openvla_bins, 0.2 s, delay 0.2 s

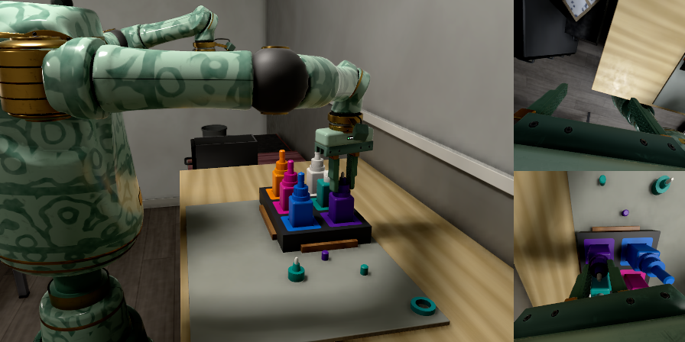R 180 28 888, 2 95 32, -93 14 -35, 29. L -154 -247 1319, 3 94 33, 24 31 -92, 110. Base. Camera 449, -2 -94 -33

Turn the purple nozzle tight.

128 128 128 128 128 128 95 128 128 128 128 128 128 255 128 128 128
